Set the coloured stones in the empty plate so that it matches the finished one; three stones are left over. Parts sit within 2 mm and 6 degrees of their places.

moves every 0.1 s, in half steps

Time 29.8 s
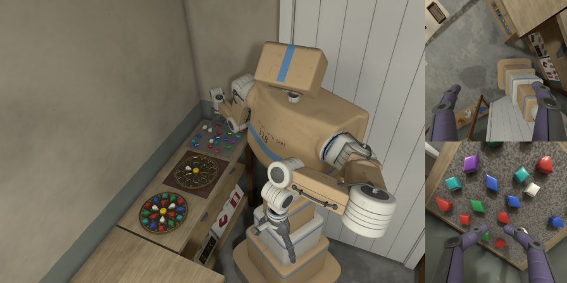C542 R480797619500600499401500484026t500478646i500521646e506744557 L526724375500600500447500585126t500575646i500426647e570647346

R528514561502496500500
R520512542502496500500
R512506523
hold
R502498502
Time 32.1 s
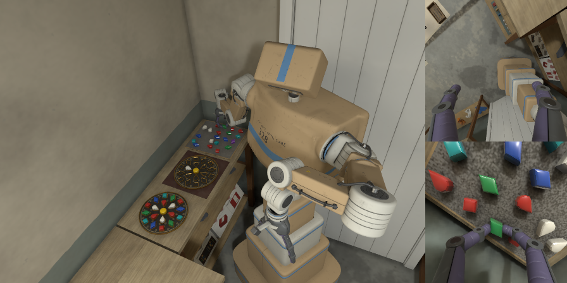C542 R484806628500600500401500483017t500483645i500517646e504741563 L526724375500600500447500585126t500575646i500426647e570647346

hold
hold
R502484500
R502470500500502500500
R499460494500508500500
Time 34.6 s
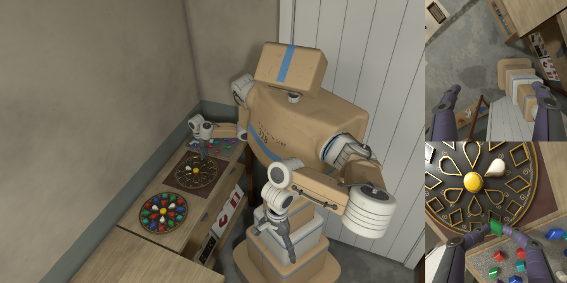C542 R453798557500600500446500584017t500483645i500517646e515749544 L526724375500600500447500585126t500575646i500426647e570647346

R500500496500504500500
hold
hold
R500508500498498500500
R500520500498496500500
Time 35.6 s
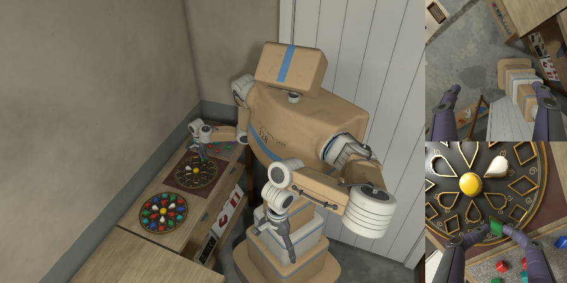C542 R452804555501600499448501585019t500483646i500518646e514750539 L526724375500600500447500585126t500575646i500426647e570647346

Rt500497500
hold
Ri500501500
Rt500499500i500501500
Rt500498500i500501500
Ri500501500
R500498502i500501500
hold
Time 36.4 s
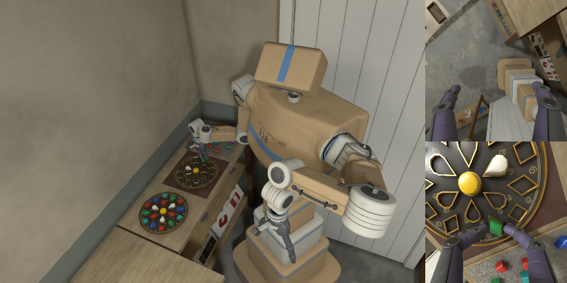C542 R452805556501600499448501585027t500478646i500521646e514750539 L526724375500600500447500585126t500575646i500426647e570647346

hold
hold
R502486500
R502472502
R503460508
R504458518500498500500
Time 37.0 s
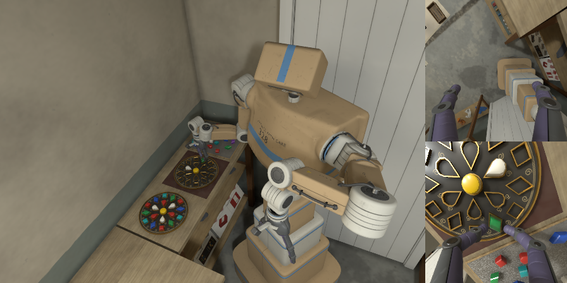C542 R452801556500600499448501585027t500478646i500521646e514749543 L526724375500600500447500585126t500575646i500426647e570647346

R508468541
R511484565500498500500
R515494589500498500500
R516496603500496500500
R517498607
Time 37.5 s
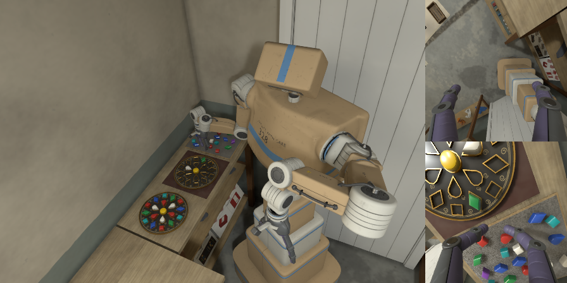C542 R455796574500600499446501584027t500478646i500521646e512748547 L526724375500600500447500585126t500575646i500426647e570647346

R517498609502496500500
R517498609
R517496609502498500500
R517498609502498500500
R517502607502496500500
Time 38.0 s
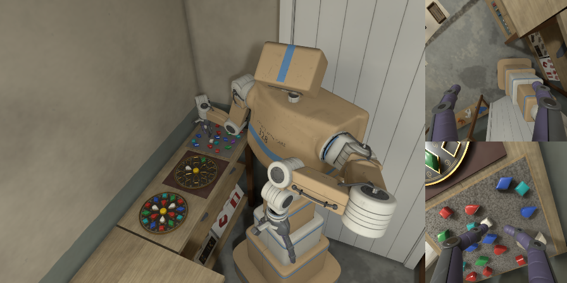C542 R459796602500600499444501583027t500478646i500521646e501744554 L526724375500600500447500585126t500575646i500426647e570647346

R516508599
R515512587504496500500
R510514561
R508510539
R504504520
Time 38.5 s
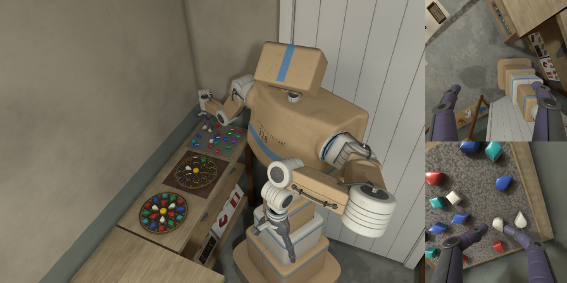C542 R462800621501600499442501581027t500478646i500521646e493737564 L526724375500600500447500585126t500575646i500426647e570647346

hold
hold
hold
hold
R502510498500498502500
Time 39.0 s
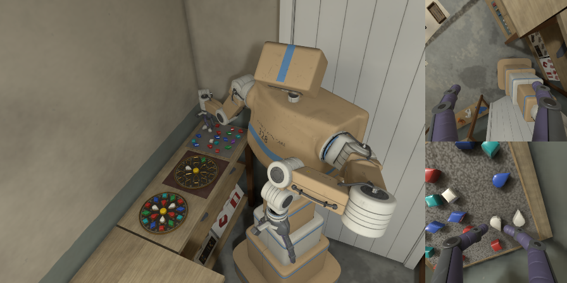C542 R461800622501600500442500581027t500478646i500521646e493737564 L526724375500600500447500585126t500575646i500426647e570647346

R502522498
R502524498
R502516500t500504500i500496500
R502508500
R502502500i500496500
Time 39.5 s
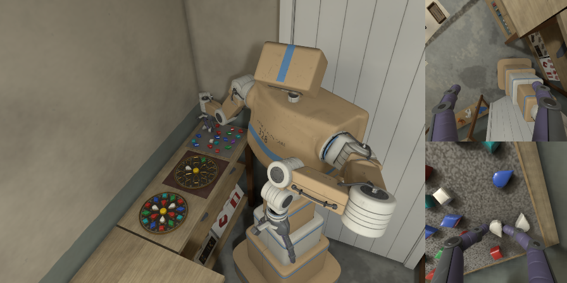C542 R461805622500600500441500581022t500480646i500519646e491737564 L526724375500600500447500585126t500575646i500426647e570647346

Ri500496500
Rt500502500i500496499
Rt500506498i500490497
Rt500511496i500485494
hold
Rt500511496i500484494
R504496498i500485494
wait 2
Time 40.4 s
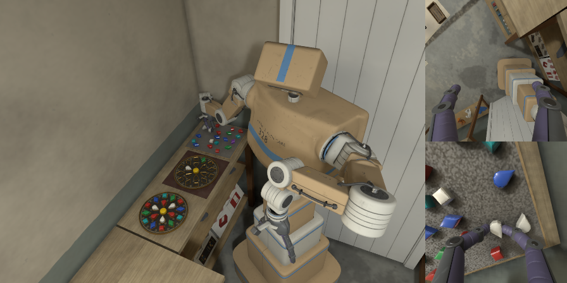C542 R462806622500600500441500581018t500482645i500517646e492737563 L526724375500600500447500585126t500575646i500426647e570647346

hold
R502484500
R502470498
R501460492500496500500
R500456482500494500500
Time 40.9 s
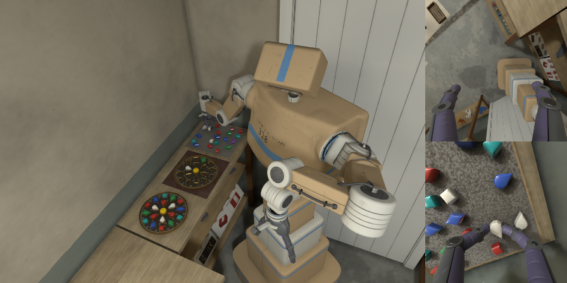C542 R461801621500600500440500580018t500482645i500517646e493738563 L526724375500600500447500585126t500575646i500426647e570647346

R494464460500492500500
R490478437500490500500
R485490415498488500500
R484496399498488500500
R483498395498488500500
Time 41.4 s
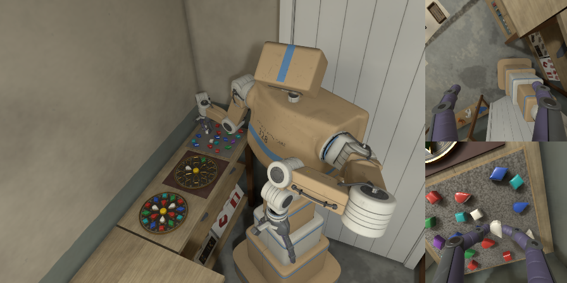C542 R458796604500600501433500574018t500482645i500517646e501744554 L526724375500600500447500585126t500575646i500426647e570647346

R483498393498488500500
R482498397498488500500e531514473
R481498393498488500500
R481498395498488500500
R481498395498488500500
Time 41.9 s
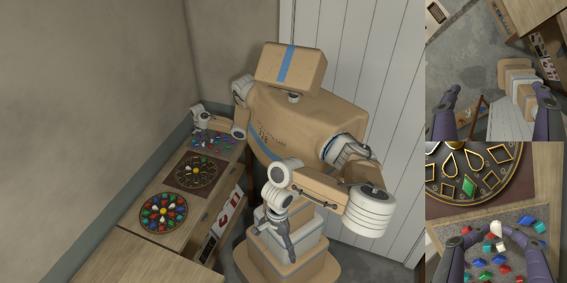C542 R453796576500600501425500566018t500482645i500517646e510748546 L526724375500600500447500585126t500575646i500426647e570647346

R482498397498488500500
R481498395498488500500
R482498397498488500500
R482496397498490500500
R479496396498488502500
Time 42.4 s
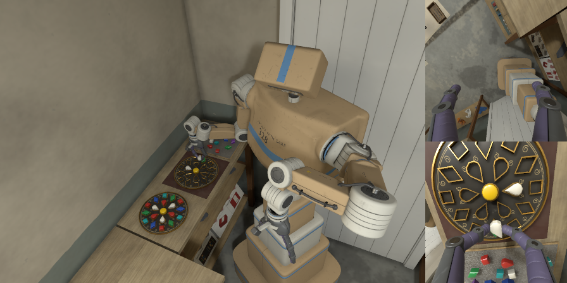C542 R448796548501600500419501558018t500482645i500517646e512749543 L526724375500600500447500585126t500575646i500426647e570647346

R480498400498488502500
R483504407498488500500
R484508421500490500500
R488510441500490500500
R492510463498492500500
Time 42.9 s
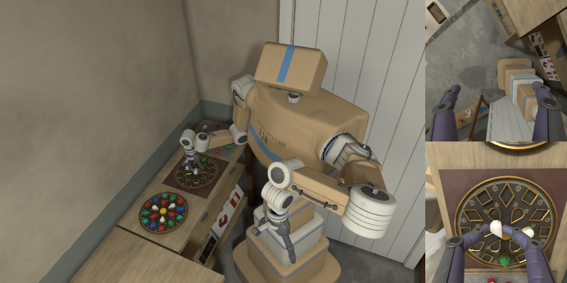C542 R443798525501600501413500550018t500482645i500517646e507749539 L526724375500600500447500585126t500575646i500426647e570647346

R498506482
hold
hold
R500498502
R500500502
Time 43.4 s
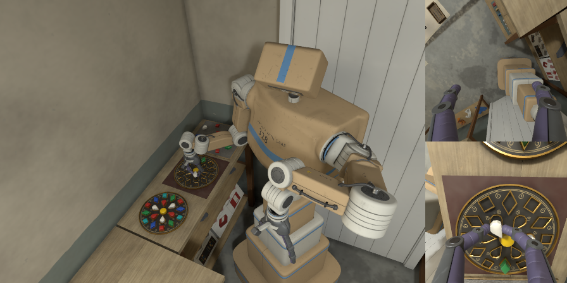C542 R443799523501600500412501548018t500482645i500517646e506749537 L526724375500600500447500585126t500575646i500426647e570647346

R500510500
R500520500
R500522500
R502518502t500508497i500488496
R502512502t500503499i500496499
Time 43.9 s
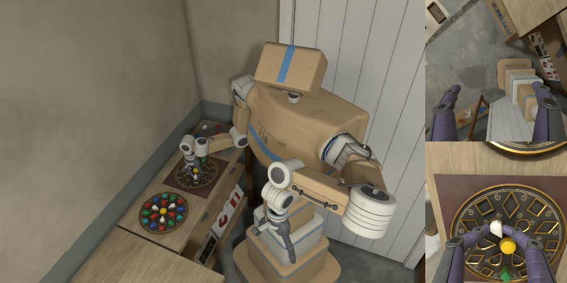C542 R443804523501600500412501548018t500482645i500517646e507750534 L526724375500600500447500585126t500575646i500426647e570647346

R502506502t500499500i500501500
Rt500497500i500503500
Rt500497500i500503500
hold
Ri500502500
Rt500499500
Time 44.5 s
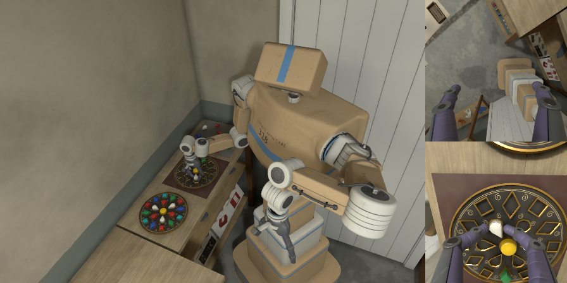C542 R443805523501600500412501548026t500478646i500521647e507750534 L526724375500600500447500585126t500575646i500426647e570647346

hold
Ri500501500
R500498502
hold
Rt500499500
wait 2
R502486502
R502472502
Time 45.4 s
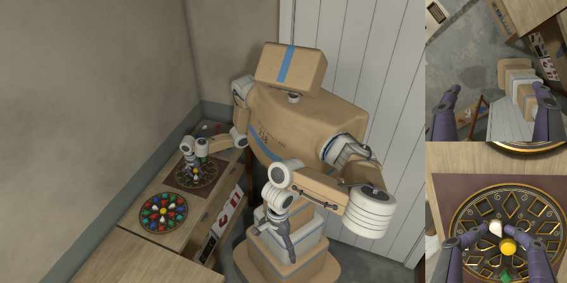C542 R443804523501600500412501548029t500477646i500522647e507750534 L526724375500600500447500585126t500575646i500426647e570647346

R503460510500496500500
R506458519500492500500
R512468543500486500500
R519484564500484500500
R527494586500482500500
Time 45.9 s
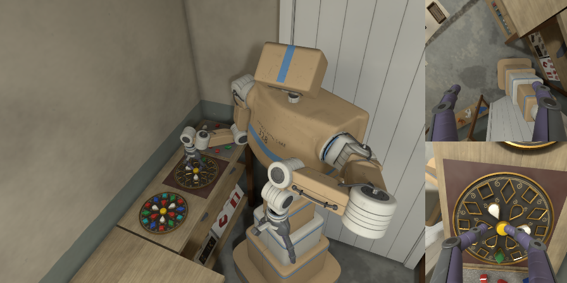C542 R445796531500600500408500540029t500477646i500522647e509749540 L526724375500600500447500585126t500575646i500426647e570647346

R534496599500480500500
R539498603500482500500
R543498604502482500500
R548500602502482500500
R552500599502480500500
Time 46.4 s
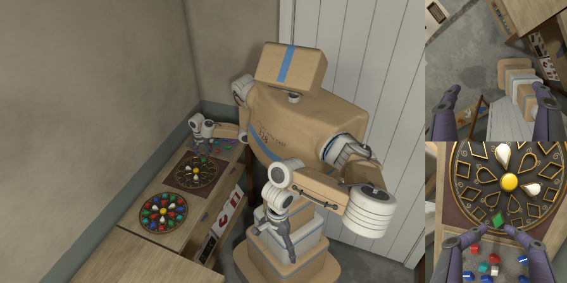C542 R455796557500600499403500524029t500477646i500522647e517750540 L526724375500600500447500585126t500575646i500426647e570647346

R558498597502480498500e517498508
R560498592502482498500e513496511
R563498590502482500500
R569500587502482500500
R573498585502482500500
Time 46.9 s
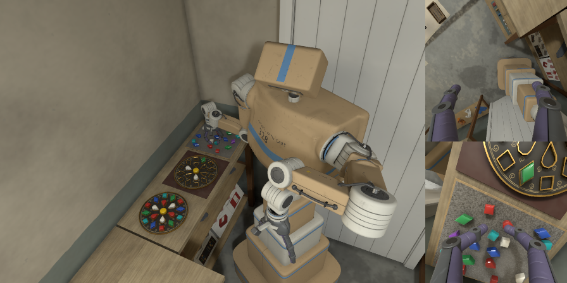C542 R471796582500600499400500507029t500477646i500522647e520749540 L526724375500600500447500585126t500575646i500426647e570647346

R577498583502482498500
R580498580502480498500
R582500576502480498500
R586502572502482500500
R587504568502482500500
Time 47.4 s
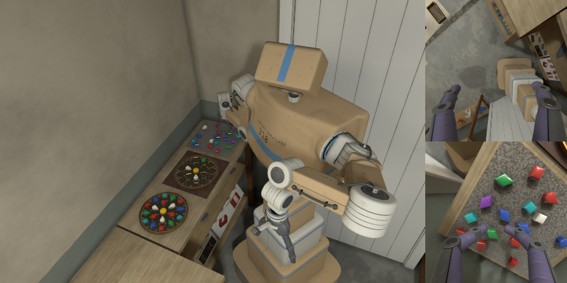C542 R492796602500600500401500490029t500477646i500522647e519749543 L526724375500600500447500585126t500575646i500426647e570647346

R582508558502482498500
R571514547502482498500
R556514537502484498500
R536512522500488500500
R519506512
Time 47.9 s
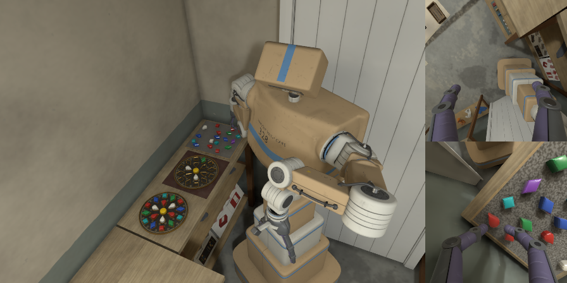C542 R507799613500600500403500476029t500477646i500522647e517748548 L526724375500600500447500585126t500575646i500426647e570647346

hold
R502500500502500498500
hold
R502498500
hold
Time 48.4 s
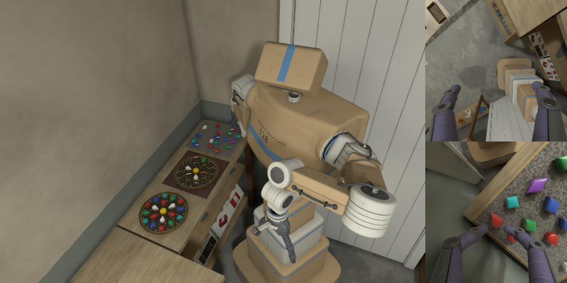C542 R509800614501600500403501475029t500477646i500522647e518748548 L526724375500600500447500585126t500575646i500426647e570647346

R502500496500496502500
R501504494500494502500
R499512494
R500520496
R502522500
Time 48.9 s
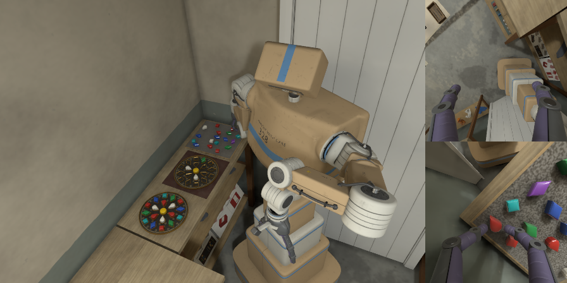C542 R508803613500600500404500472029t500477646i500522647e517748547 L526724375500600500447500585126t500575646i500426647e570647346

R502518502t500504500i500495500
R502508502
R502504500t500504500i500495500
Rt500504500i500495500
Rt500501500i500497499
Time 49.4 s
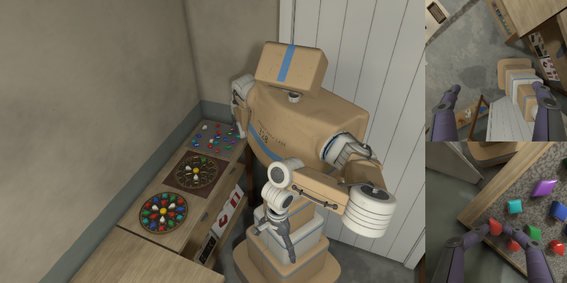C542 R508806613500600500404500472021t500481646i500518647e516748546 L526724375500600500447500585126t500575646i500426647e570647346

Rt500505498i500491496
Rt500509497i500485494
R502496500t500510496i500485494
R502484500t500511496i500485494
R500472500
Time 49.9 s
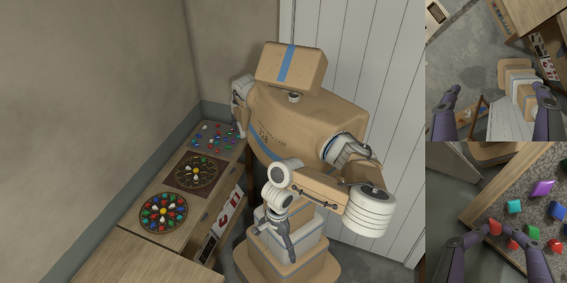C542 R508805613500600500404500472018t500481645i500516646e516748546 L526724375500600500447500585126t500575646i500426647e570647346

R496462496500504500500
R487458489500510500500
R469466473498516500500
R451478457498522500500
R434490442500524500500e515506474
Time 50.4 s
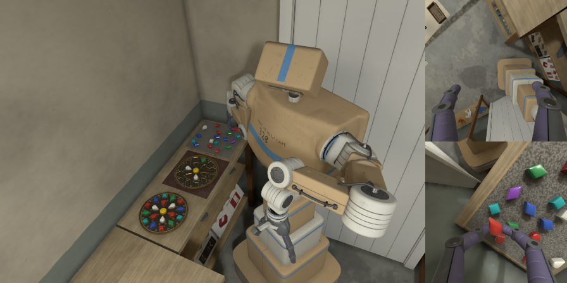C542 R500796606501600500401501485018t500482645i500516646e519749544 L526724375500600500447500585126t500575646i500426647e570647346

R423496433500524502500e515504474
R418498428498524502500e510504479
R418498428498524502500
R418498426498524500500
R418496426498522502500
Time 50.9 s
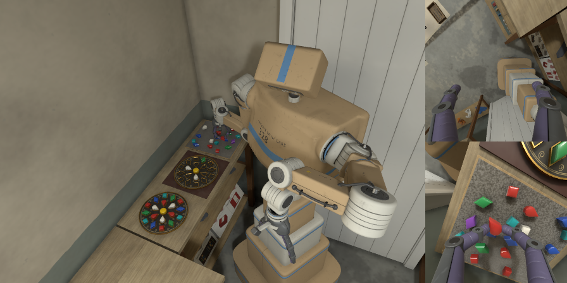C542 R479796587501600500400501507018t500482645i500516646e523749540 L526724375500600500447500585126t500575646i500426647e570647346

R418498426498524502500
R420498426500524502500
R420498424500524502500
R422496423498524502500
R422496421498524502500
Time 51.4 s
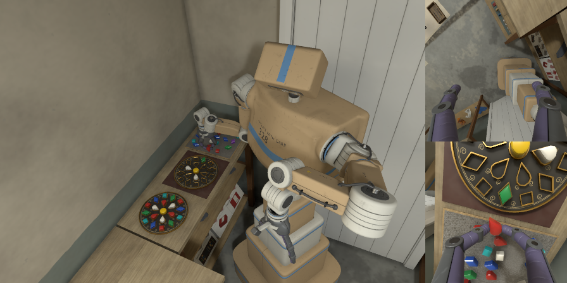C542 R458796567501600500404501528018t500482645i500516646e519749541 L526724375500600500447500585126t500575646i500426647e570647346

R422498423498524502500
R429504431498524502500
R440508440500522502500
R457510456500518502500
R473510471498514500500
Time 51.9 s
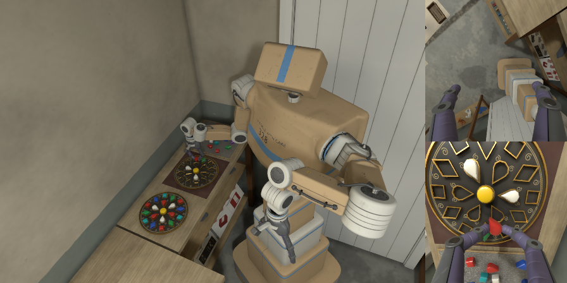C542 R443799551501600501411501546018t500482645i500516646e507749541 L526724375500600500447500585126t500575646i500426647e570647346

R486504485498508500500
hold
R502498502
R502498502500500502500
hold
